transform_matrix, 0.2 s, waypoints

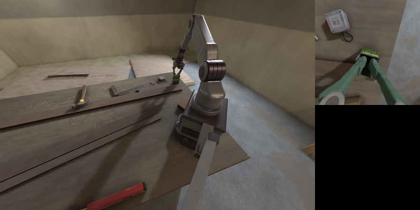R 273 -423 78, 7 4 -100, -81 -57 -8, 8. Camera 37 388 549, 32 -63 -71, -89 -46 0
matrix: 0.576 -0.814 0.073 0.273 -0.817 -0.575 0.041 -0.423 0.008 -0.084 -0.996 0.078; gripper: 0.008

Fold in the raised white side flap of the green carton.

matrix: 0.576 -0.813 0.081 0.274 -0.817 -0.574 0.045 -0.424 0.010 -0.092 -0.996 0.084; gripper: 0.009
